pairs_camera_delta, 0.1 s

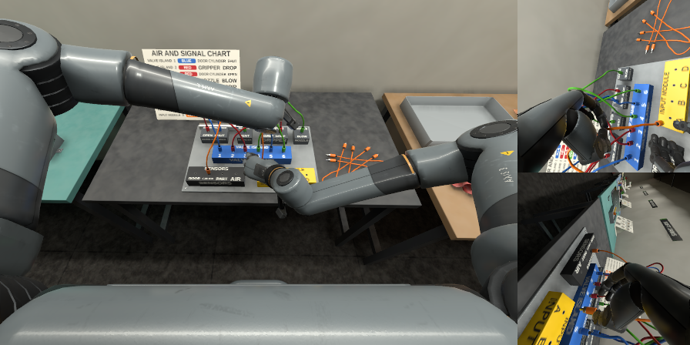R 6 -17 675, 17 -20 97, -96 -28 11, 28, tips 17 25 124, 25 68 125, 6 69 124, -15 69 121. L 2 -151 607, -46 40 79, -50 62 -61, 0, tips 18 -38 108, 24 -52 109, 6 -45 63, -14 -43 56. Base. Head 0 57. Camera 714, 0 -54 -84

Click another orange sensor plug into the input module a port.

R: position x=+0 y=-9 z=+17 rotation rx=+0.0 ry=-0.2 rz=-0.1 grip=-1 thumb thumb_x=+0 thumb_y=-1 thumb_z=+0 index index_x=+0 index_y=+0 index_z=+0 middle middle_x=+0 middle_y=+0 middle_z=+0 ring ring_x=+0 ring_y=+0 ring_z=+0 | L: position x=+0 y=+0 z=+0 grip=+1 thumb thumb_x=+0 thumb_y=-6 thumb_z=-3 index index_x=-1 index_y=+5 index_z=-3 middle middle_x=+0 middle_y=+0 middle_z=+0 ring ring_x=+0 ring_y=+0 ring_z=+0 | base forward=+0 left=+0 turn_left=+0.0
